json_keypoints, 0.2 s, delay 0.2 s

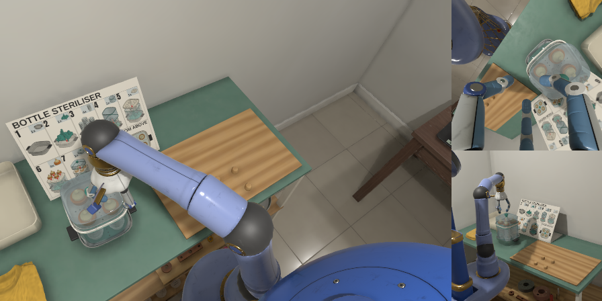R 423 206 315, 1 0 -100, 98 20 1, 50, tips 0 -33 147, 28 17 147, -29 16 147. Base. Camera 24 290 1111, 38 -42 -82, -58 -80 14
{"arm": {"points": [422.5, 206.1, 435.1, 389.0, 199.4, 314.9, 457.5, 213.5, 315.4], "thumb": [0.0, -33.1, 146.5], "index": [28.4, 16.6, 146.6], "middle": [-28.6, 16.1, 146.7]}, "base": [0.0, 0.0, 0.000]}

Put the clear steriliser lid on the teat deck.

{"arm": {"points": [411.7, 199.9, 437.8, 378.1, 193.2, 317.6, 446.7, 207.3, 318.1], "thumb": [0.0, -32.3, 146.7], "index": [28.3, 16.7, 146.1], "middle": [-28.7, 16.0, 146.7]}, "base": [0.0, 0.2, 0.000]}
